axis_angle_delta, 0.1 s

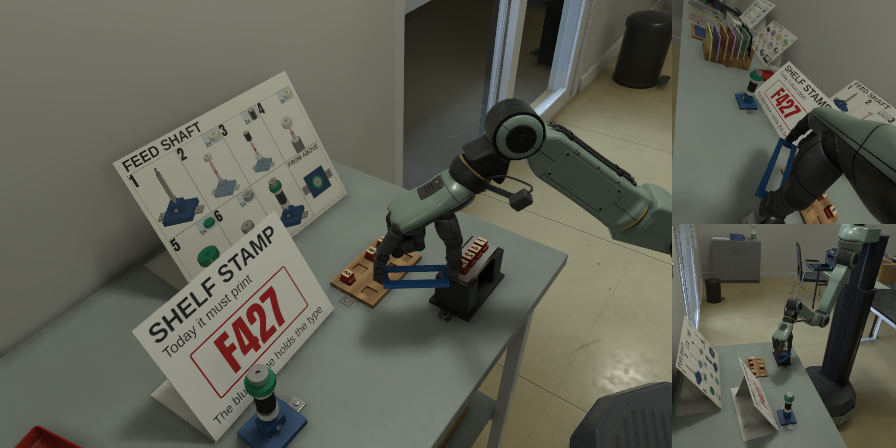R 671 155 129, 3 13 -99, 95 32 7, 67, tips 19 -2 149, 19 114 150, 8 54 76, -14 51 68. Camera 584 774 749, 25 -73 -64, -96 -27 -7

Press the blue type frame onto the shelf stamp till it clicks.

position: -1.3 -1.7 0.0; rotation: -0.08 0.04 1.00 8.6; gripper: 5.2; thumb: 0.1 3.6 0.0; index: 0.2 -3.6 0.0; middle: 0.0 0.0 0.0; ring: 0.0 0.0 0.1
